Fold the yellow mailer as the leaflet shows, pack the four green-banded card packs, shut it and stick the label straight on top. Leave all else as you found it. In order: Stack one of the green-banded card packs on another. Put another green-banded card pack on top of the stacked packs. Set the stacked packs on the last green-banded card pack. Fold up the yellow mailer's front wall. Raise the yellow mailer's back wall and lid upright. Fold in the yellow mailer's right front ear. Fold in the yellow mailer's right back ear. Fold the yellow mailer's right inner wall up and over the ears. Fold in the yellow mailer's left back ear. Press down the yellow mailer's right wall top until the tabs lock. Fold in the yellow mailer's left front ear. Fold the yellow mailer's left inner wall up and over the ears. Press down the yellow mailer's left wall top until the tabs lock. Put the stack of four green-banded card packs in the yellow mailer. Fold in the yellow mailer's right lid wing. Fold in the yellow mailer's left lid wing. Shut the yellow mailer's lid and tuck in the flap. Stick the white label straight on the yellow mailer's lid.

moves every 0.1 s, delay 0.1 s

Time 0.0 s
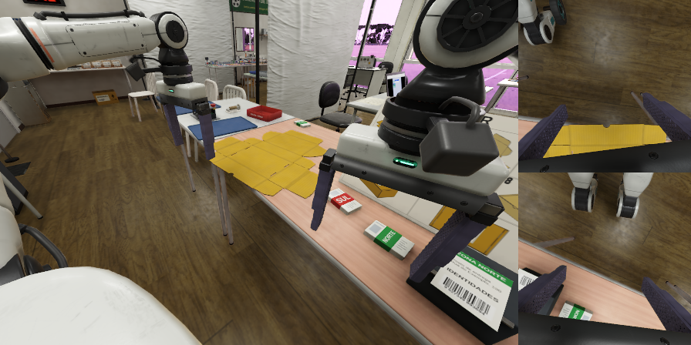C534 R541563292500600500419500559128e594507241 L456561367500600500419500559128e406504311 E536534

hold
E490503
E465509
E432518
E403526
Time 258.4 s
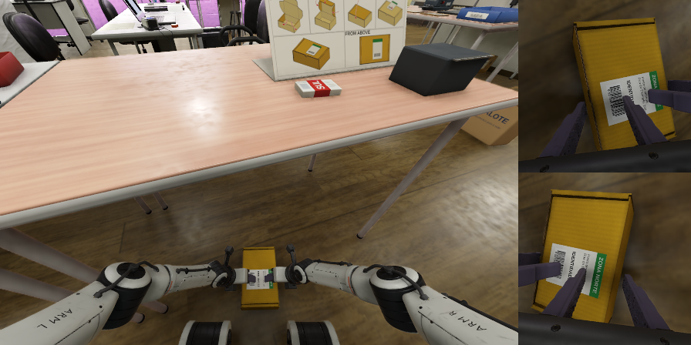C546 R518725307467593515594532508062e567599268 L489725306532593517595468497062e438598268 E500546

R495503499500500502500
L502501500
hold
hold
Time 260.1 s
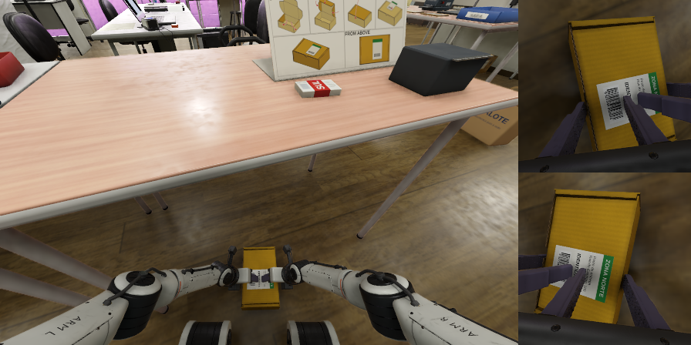C546 R515727307467593515594532508063e562601265 L491727307532593517595468497063e444600265 E500546

R489492499 L512491499
R488490498 L512489498
R488489498 L512489498
R487488499 L513488498
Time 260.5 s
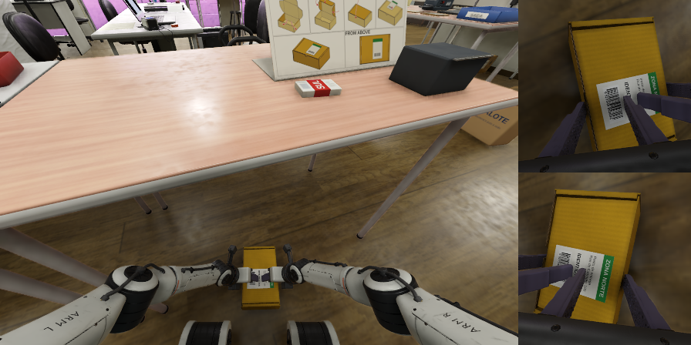C546 R515725307467593515594532508064e565599267 L492725307532593517595468497064e441599268 E500546

R487488499 L513487498
R487488498 L514487498
R487488498 L514488498
L514490498
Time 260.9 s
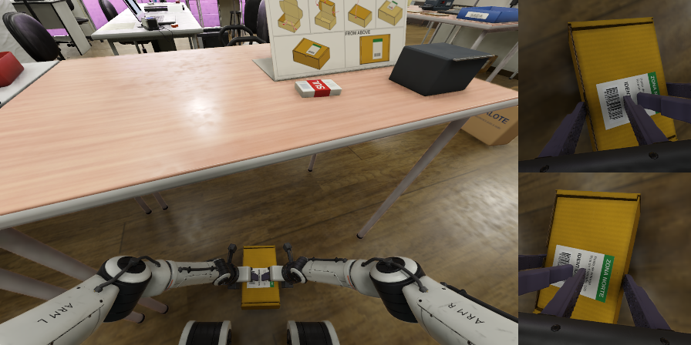C546 R515722307467593515594532508064e568596271 L492722307531593517595469497064e437596271 E500546

L514493498
hold
hold
R486493499 L515493499
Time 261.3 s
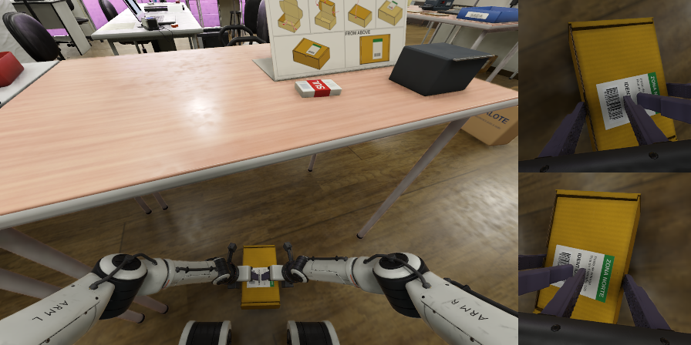C546 R515721307467593515594532507064e570595272 L492721307531593517595469497064e436596271 E500546

R484490501 L517489501
R483487503 L518486503
R482485503 L519484503
R481484503 L519483503
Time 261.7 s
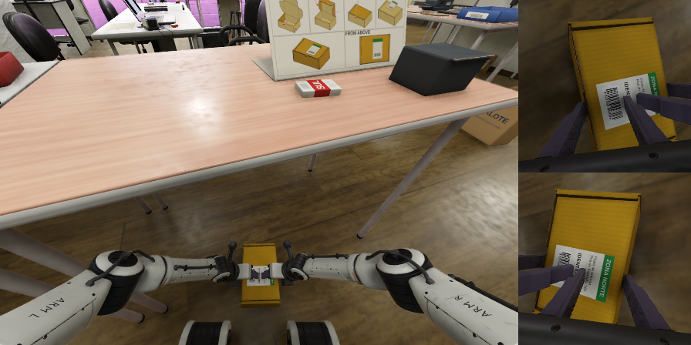C546 R515718308468594515595531507064e571594274 L492718308531594517595469497064e434594273 E500546

R481483503 L520483503
R480484503 L520484502
R480486502 L520486501
R480489501 L520488501
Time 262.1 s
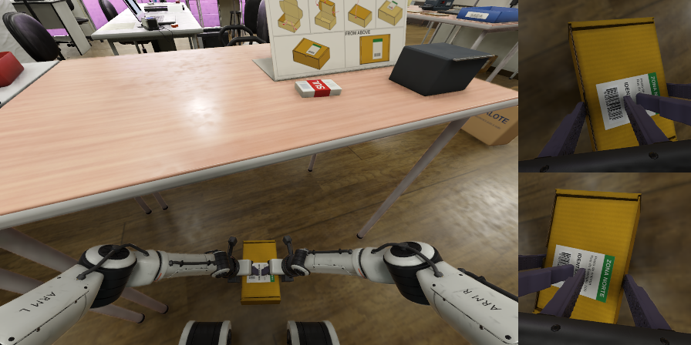C546 R515714310469594515595531507065e575591276 L492714310530594517595470497064e431592275 E500546

hold
hold
R480494498
hold
hold
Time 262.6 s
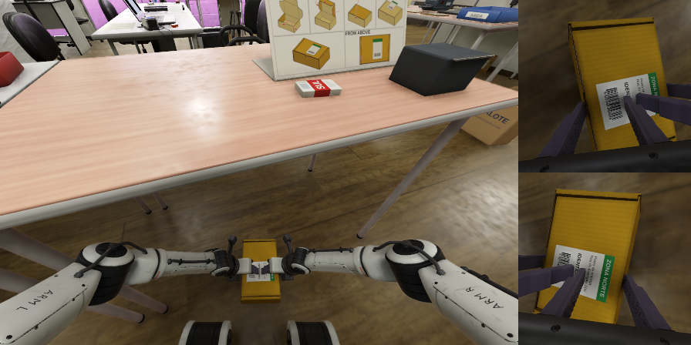C546 R515713310469594515595531507065e575590277 L492713310530594517595470497065e430591275 E500546

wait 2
B499500501
B497500502
B495500502
B494500503
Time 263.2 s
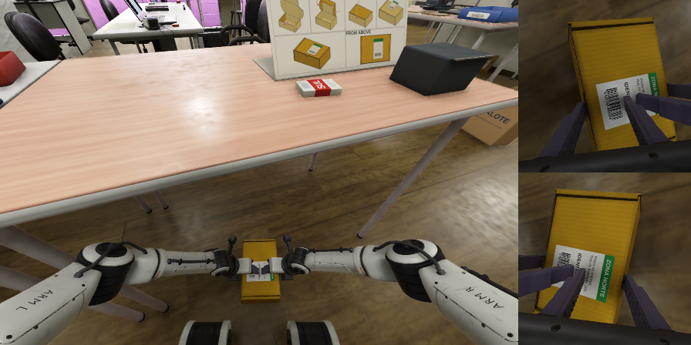C546 R515713310469594515595531507065e576590277 L492713310530594517595470497065e430591276 E500546

B493500504
B492500505
B491500505
B491500505
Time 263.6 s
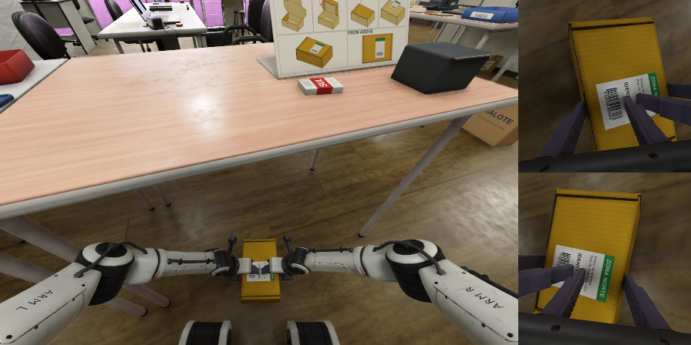C546 R515713310469594515595531507065e576590277 L492713310530594517595470497065e430591276 E500546

B490500505
B490500506
B490500506
B490500505
